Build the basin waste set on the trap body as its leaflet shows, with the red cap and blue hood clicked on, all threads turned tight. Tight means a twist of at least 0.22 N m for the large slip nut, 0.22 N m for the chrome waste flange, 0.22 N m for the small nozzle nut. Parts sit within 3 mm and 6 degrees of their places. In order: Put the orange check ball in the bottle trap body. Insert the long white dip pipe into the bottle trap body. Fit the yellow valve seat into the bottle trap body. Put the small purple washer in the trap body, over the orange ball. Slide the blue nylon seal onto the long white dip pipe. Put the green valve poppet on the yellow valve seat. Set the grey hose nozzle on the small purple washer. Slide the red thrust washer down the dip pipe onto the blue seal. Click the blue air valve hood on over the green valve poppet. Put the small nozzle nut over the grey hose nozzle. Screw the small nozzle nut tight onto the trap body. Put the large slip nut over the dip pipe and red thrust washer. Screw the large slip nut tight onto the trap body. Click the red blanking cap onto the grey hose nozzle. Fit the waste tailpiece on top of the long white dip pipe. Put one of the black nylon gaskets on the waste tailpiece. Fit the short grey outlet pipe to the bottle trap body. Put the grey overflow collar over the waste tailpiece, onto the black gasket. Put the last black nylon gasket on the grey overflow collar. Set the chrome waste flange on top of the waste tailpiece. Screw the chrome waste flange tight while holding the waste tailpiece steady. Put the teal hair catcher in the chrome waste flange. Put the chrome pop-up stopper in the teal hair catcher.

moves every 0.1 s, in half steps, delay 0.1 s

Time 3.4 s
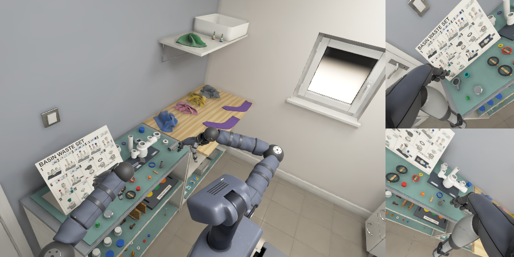C535 R521711496500600500421500561096t515488623i521606624m504606625r487607622l472604602e620669465 L440706423500600500579500439096t515512623i521394624m504394625r487393622l472396602e427678336

hold
B500500497
B500500491
B500500481
B500500471
R503500501 B500500461
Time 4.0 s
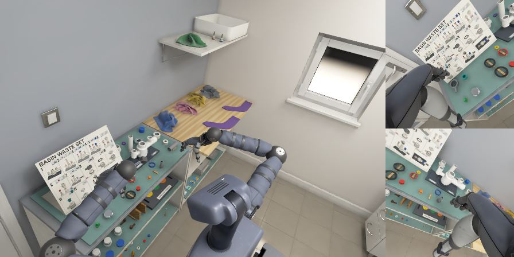C535 R529711497500600500424500565096t515488623i521606624m504606625r487607622l472604602e626669462 L444707428500600500576500435096t515512623i521394624m504394625r487393622l472396602e426678342

R504500500 L503500503 B500500453
B500500446
B500500439
B500500433
B500500428
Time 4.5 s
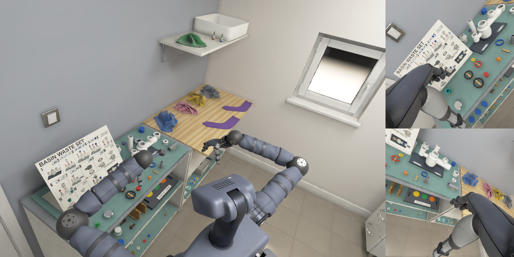C535 R562711498500600500440500580096t515488623i521606624m504606625r487607622l472604602e649670443 L464707450500600500561500420096t515512623i521394624m504394625r487393622l472396602e428678369

R503500501 B500500425
L502498499 B500500422
B500500420
R501498497 B500500419
L500500500 B500500419
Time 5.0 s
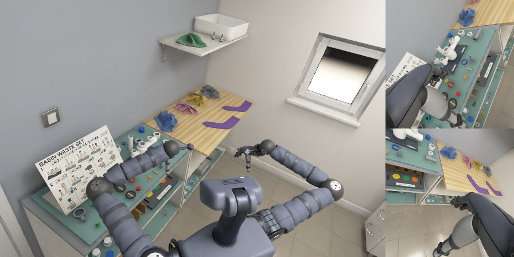C535 R607711489500600500466500594096t515488623i521606624m504606625r487607622l472604602e674670410 L499706471500600500534500406096t515512623i521394624m504394625r487393622l472396602e441678405

B500500421
B500500424
B500500429
B500500434
R498500501 B500500440
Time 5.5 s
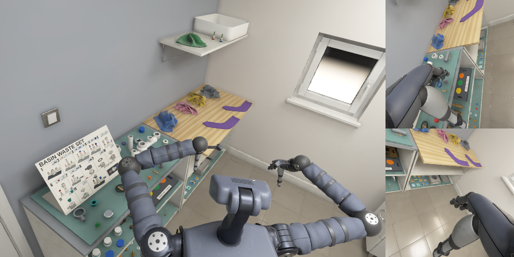C535 R644711468500600500493500600096t515488623i521606624m504606625r487607622l472604602e687671374 L536707481500600500507500400096t515512623i521394624m504394625r487393622l472396602e462678434

B500500447
R498498501 L497500499 B500500455
B500500463
B500500472
R496500502 B500500482
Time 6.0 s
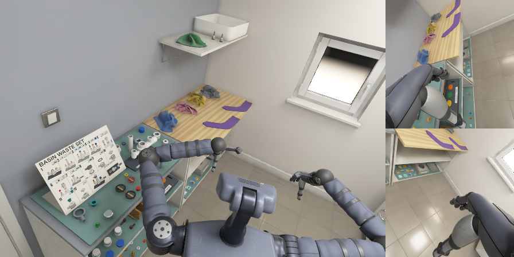C535 R663711452500600500509500600096t515488623i521606624m504606625r487607622l472604602e689670352 L558707482500600500491500400096t515512623i521394624m504394625r487393622l472396602e477678447

L496500502 B500500492
R496500502 B502500498
L496500500 B508500500
B516500500
B524500500
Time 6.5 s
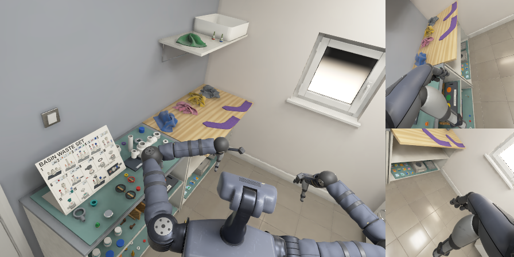C535 R664711453500600500511500599096t515488623i521606624m504606625r487607622l472604602e690669354 L559706485500600500489500401096t515512623i521394624m504394625r487393622l472396602e478678452

B531500501
B538500501
B545500500
B551500499
B555500499
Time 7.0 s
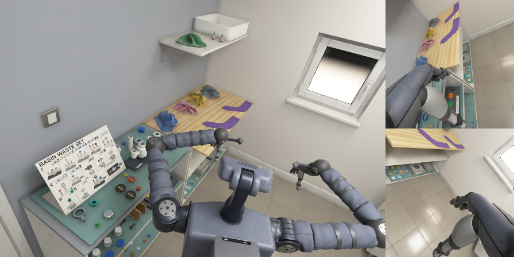C535 R667711475500600500511500599096t515488623i521606624m504606625r487607622l472604602e692669376 L562706507500600500489500401096t515512623i521394624m504394625r487393622l472396602e481678474

B560500500
B564500500
B567500500
B569500499
B571500499
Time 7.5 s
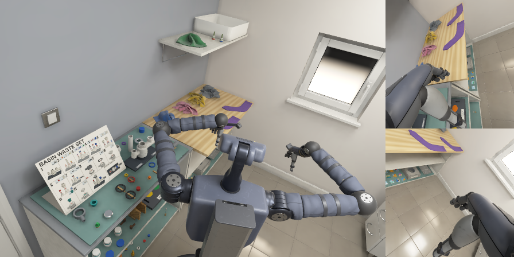C535 R671711510500600500511500599096t515488623i521606624m504606625r487607622l472604602e696669411 L566706542500600500489500401096t515512623i521394624m504394625r487393622l472396602e485678509

B571500499
B571500500
B570500500
B568500500
B565500499
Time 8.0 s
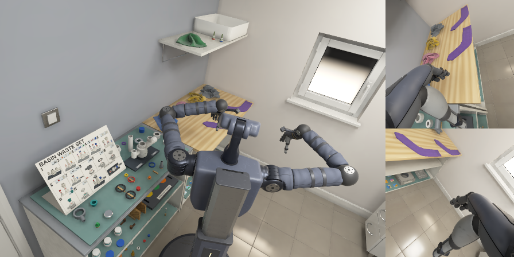C535 R675711549500600500511500599096t515488623i521606624m504606625r487607622l472604602e700669449 L570707581500600500489500401096t515512623i521394624m504394625r487393622l472396602e489678547

B562500499
B557500500
B552500500
B547500500
B541500499
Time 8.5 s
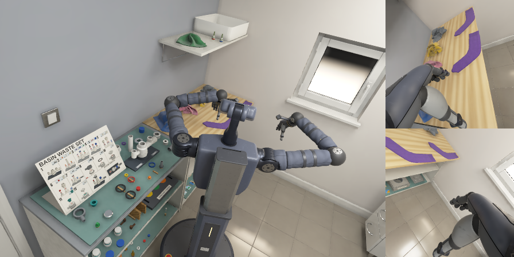C535 R679712579500600500511500599096t515488623i521606624m504606625r487607622l472604602e704669479 L574707611500600500489500401096t515512623i521394624m504394625r487393622l472396602e493678577

B534500500
B526500500
B519500500
B512500500
hold
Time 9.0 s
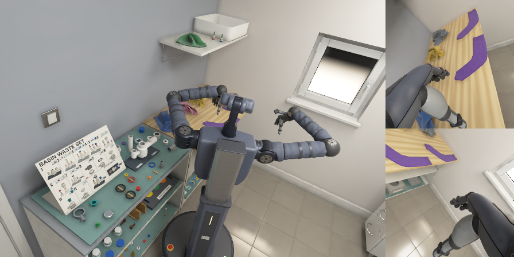C535 R680712592500600500511500599096t515488623i521606624m504606625r487607622l472604602e705669492 L576707624500600500489500401096t515512623i521394624m504394625r487393622l472396602e494678590

B500500504
B499500512
L499498498 B500500521
R497500503 B500500529
L497502503 B500500536
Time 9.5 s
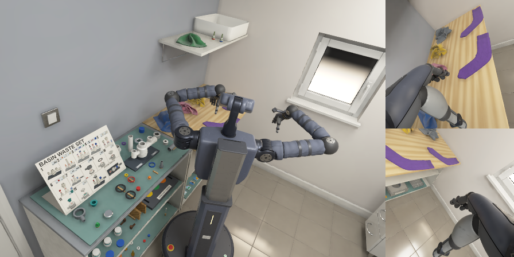C535 R674711598500600500506500600096t515488623i521606624m504606625r487607622l472604602e705669500 L568706624500600500494500400096t515512623i521394624m504394625r487393622l472396602e489678586

B500500543
B500500550
R497498499 L497498499 B500500556
B500500562
R496500502 B500500567
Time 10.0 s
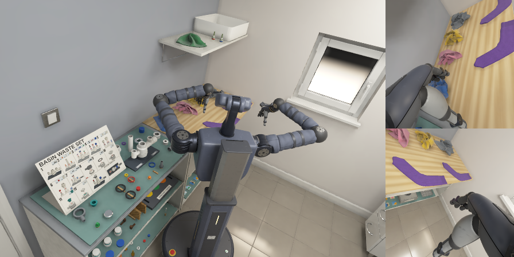C535 R651711617500600500486500599096t515488623i521606624m504606625r487607622l472604602e700669526 L541706622500600500514500401096t515512623i521394624m504394625r487393622l472396602e471678569

L497500499 B500500571
B500500574
B500500578
B500500581
B500500582
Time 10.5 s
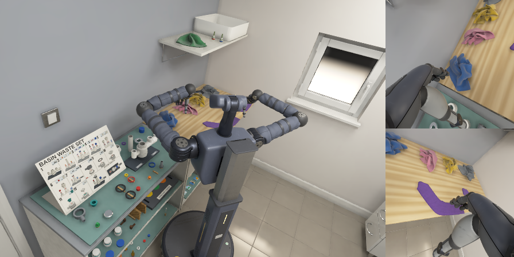C535 R610711635500600500458500591096t515488623i521606624m504606625r487607622l472604602e683669562 L504706608500600500542500409096t515512623i521394624m504394625r487393622l472396602e452678537

B500500583
B500500583
B500500582
B500500580
B500500578
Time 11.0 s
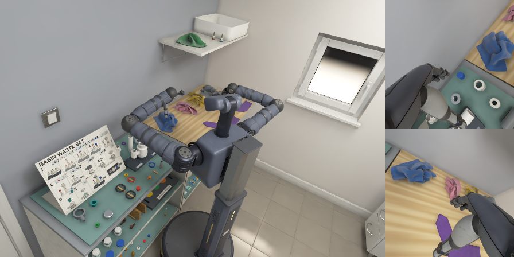C535 R563711641500600500433500574096t515488623i521606624m504606625r487607622l472604602e655669594 L470706583500600500568500426096t515512623i521394624m504394625r487393622l472396602e442678499

B500500575
B500500571
B500500566
B500500561
B500500555
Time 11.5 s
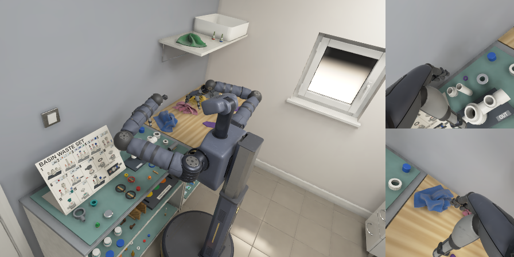C535 R523711634500600500416500554096t515488623i521606624m504606625r487607622l472604602e624669613 L449706554500600500584500446096t515512623i521394624m504394625r487393622l472396602e444678466

B500500548
R503500501 L501500502 B500500542
B500500535
B500500527
L503500501 B500500519
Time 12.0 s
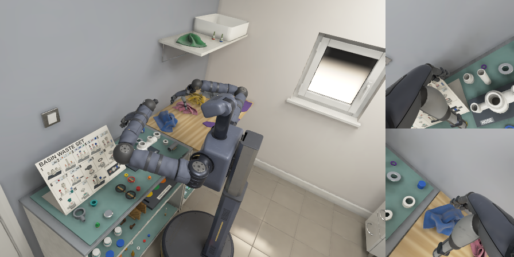C535 R502711626500600500409500540096t515488623i521606624m504606625r487607622l472604602e605669620 L440707535500600500592500460096t515512623i521394624m504394625r487393622l472396602e448678448

B500500511
R503500501
L501498502
hold
hold
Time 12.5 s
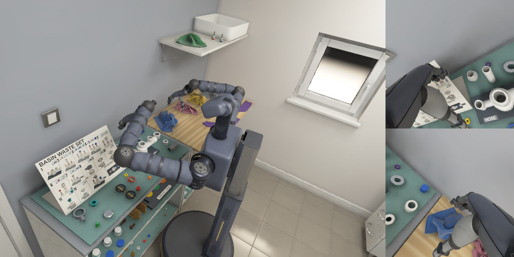C535 R500711625500600500408500538096t515488623i521606624m504606625r487607622l472604602e603669620 L440706533500600500592500462096t515512623i521394624m504394625r487393622l472396602e449678446

hold
R500498500 L500498500
R500488500e500488500 L500488500e500488500
R500472500e500472500 L500474500e500474500
R502458499e500460500 L502460499e500460500
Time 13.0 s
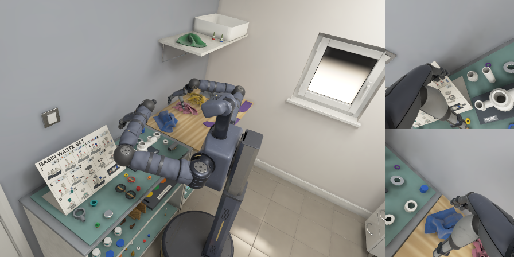C535 R500708625500600500408500539096t515488623i521606624m504606625r487607622l472604602e603666620 L440703533500600500592500461096t515512623i521394624m504394625r487393622l472396602e449675446

R501450497e499454498 L501450497e500454500
R499450498e499454498 L499450498e501454502
R500456500e499458498 L500454500e501458502
R500464500e500462500 L501462502e500464500
R500464500e500462500 L500464500e500464500
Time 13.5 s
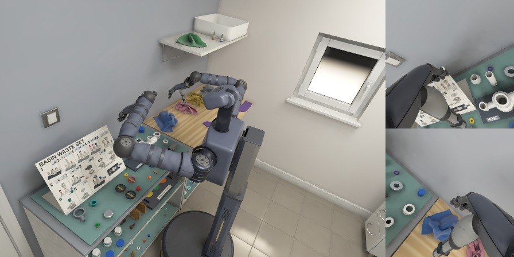C535 R500696624500600500408500539096t515488623i521606624m504606625r487607622l472604602e603655620 L440691533500600500592500462096t515512623i521394624m504394625r487393622l472396602e449663446

R500462500e500464500 L500464500e500464500
R500464500e500466500 L500464500e500464500
R500468500e501466502 L502468499e500466500
R500476500e501470502 L502478499e498470496
hold
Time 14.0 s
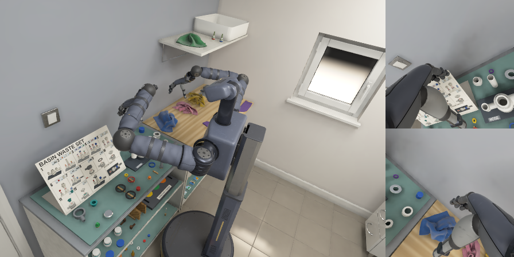C535 R500687625500600500408500539096t515488623i521606624m504606625r487607622l472604602e603645620 L440682533500600500592500461096t515512623i521394624m504394625r487393622l472396602e449654446

hold
L497500499
hold
hold
hold
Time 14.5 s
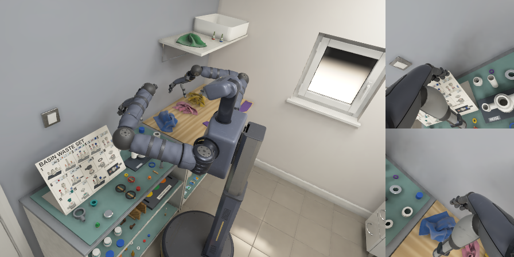C535 R500687625500600500408500539096t515488623i521606624m504606625r487607622l472604602e603645620 L440682533500600500592500461096t515512623i521394624m504394625r487393622l472396602e449654446

Lr500504501
Li501500500m501500500r500524499l501512505
Li502500500m502500500r501558481l504543504
Li502500500r502559455l507562480
Lr503537450l506549456
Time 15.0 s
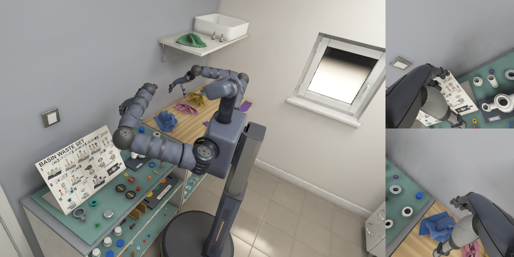C535 R500687625500600500408500539096t515488623i521606624m504606625r487607622l472604602e603645620 L440682533500600500592500462096t515512623i523395624m506394625r488450602l476441604e449654446

Lr501510468l503521458
Lr501501490
Lr500500498l500499492
Lr500500498l500499497
Rr500497501 Lr500499496l500500497
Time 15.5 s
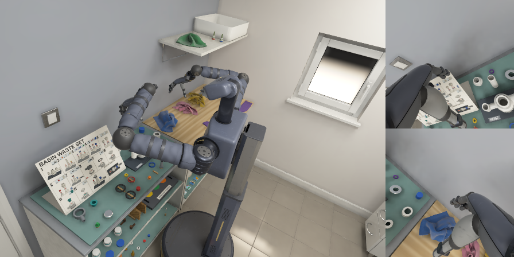C535 R500687625500600500408500539096t515488623i521606624m504606625r487607622l472604602e603645620 L440682533500600500592500462096t515512623i523394624m506394625r490460570l479461561e449654446

Ri501500500m501500500r500476499l501488505 Lr500500498
Ri502500500m502500500r501442481l505457504 Lr500500498
Ri502500500r502441455l507438480
Rr503463450l505451456
Rl503479459
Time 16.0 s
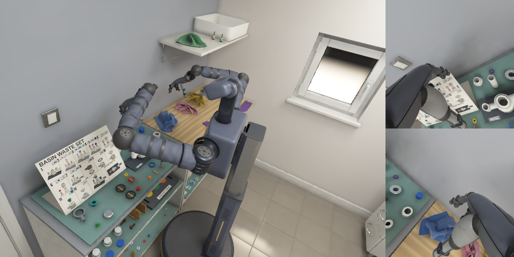C535 R500687625500600500408500539096t515488623i523605624m506606625r489541581l478540584e603645620 L440682533500600500592500462096t515512623i523394624m506394625r490460567l478461559e449654446

Rr501499489l501498478
Rl500501492
R503504501t500505501i500491501m500494500r500501496l500501495 Lt500495501i501509501m500506500
R508520507t500512501i500485501m500488500 Lt500488501i501515501m500512500
R514538511500498500500t500512501i501486500m500488500 Lt500488501i500514500m500512500
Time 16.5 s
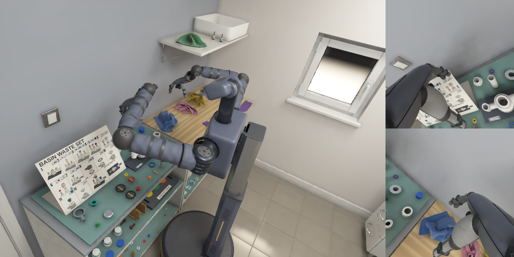C535 R501689625500600500408500539090t515493624i523596626m506600625r490540567l479539560e604647621 L440682533500600500592500462090t515507624i524404626m506400625r490460567l478461559e449654446

R520560504500496500500t500513500i501489500m500488500e521538502 L501500502t500487500i500511500m500512500
R518580487500496500500t500512500i500488500m500488500 Lt500488500i500512500m500512500
R509594456502494499500t500513500i500487500m500488500 Lt500487500i500511500m500512500
R499598426502494499500t500512500i500488500m501488500 Lt500495500i500505500m500511500
R488588407500492500500t500511500i500495500m501488500 Lt500496500i500503500m500505500
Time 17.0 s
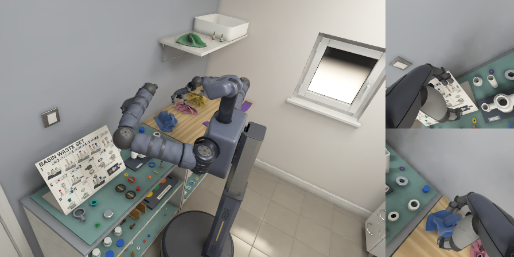C535 R504711617500600501406500534050t515513624i524576625m506581625r490540566l479539559e606655622 L440682533500600500592500462053t515488624i524421625m506419625r490460567l478461559e449654446

R481578396498490501500t500509500i500495500m500495500 Lt500497500m500503500
R477570392500490500500t500502500m500495500e442672518 Lt500496500
R473562389500492500500t500502500i500498500e422688498 Li500502500m500503500r500500499
R466552383500490500500t500502500i500498500m500496500r500500499e408668482 Lt499500500i499500500m500501500
R465548380500490500500t499500500i499500500m500499500r500499500 Lt500499500i500499500
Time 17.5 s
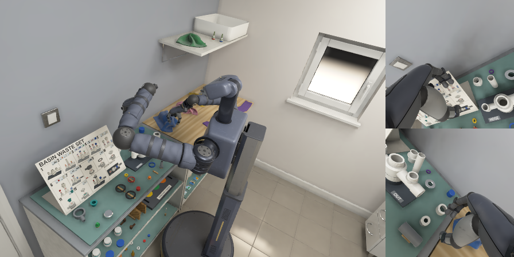C535 R497729588500600500403500526036t515521624i524572625m506572625r490540566l479539559e589696623 L440682533500600500592500461047t515485624i524423625m506423625r490460566l478461559e449654446

R464544378500490500500t500501500i500501500 Li500499500
R464544378500488500500i500501500
R462542379500488500500
R462540379500490500500r500501500
R462538379500490500500
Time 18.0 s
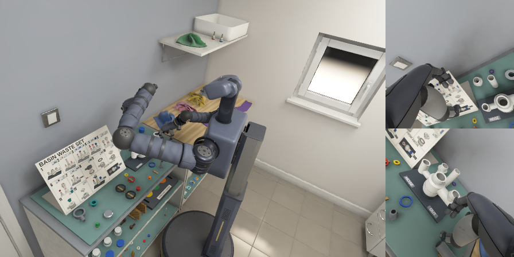C535 R487741554500600500401500516035t515522624i524572625m506572625r490540566l479539559e561724607 L440682533500600500592500462047t515484624i524422625m506423625r490460566l478461559e449654446

R462536379500490500500
R460534380500492500500e422540415
R460536380500492500500e428530414
R462536383500492500500e439526416
R464534393498494501500e450520419
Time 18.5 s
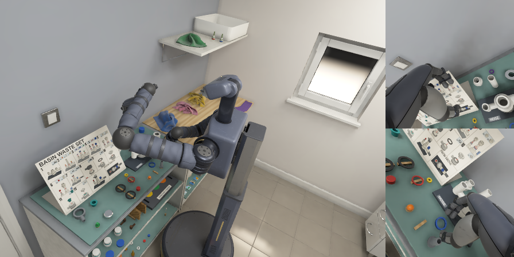C535 R477751522501600501400501508035t515522624i524572625m506572625r490540566l479539559e540735583 L440682533500600500592500462047t515484624i524422625m506423625r490460566l478461559e449654446

R471532412498494501500
R480532437
R488536464
R495532485
R498518496
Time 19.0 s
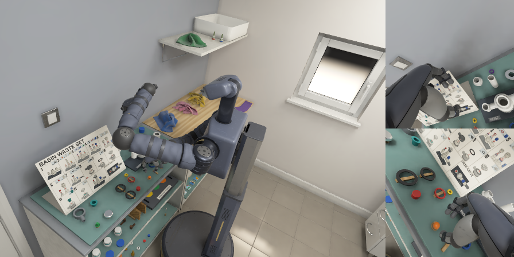C535 R472760506501600500400501505035t515522624i524572625m506572625r490540566l479539559e536738571 L440682533500600500592500462047t515484624i524422625m506423625r490460566l478461559e449654446

R500506500
hold
R500500500501498502500
hold
R500498500500500500500
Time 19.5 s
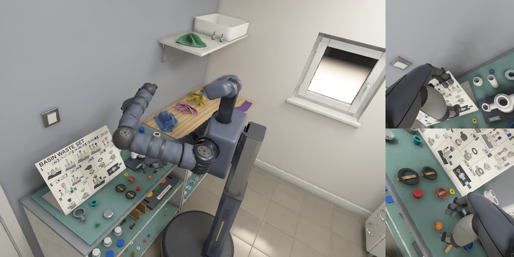C535 R472761506500600500400500505035t515522624i524572625m506572625r490540566l479539559e536738571 L440682533500600500592500462047t515484624i524422625m506423625r490460566l478461559e449654446

hold
hold
R499520503
R499540503
R499544503
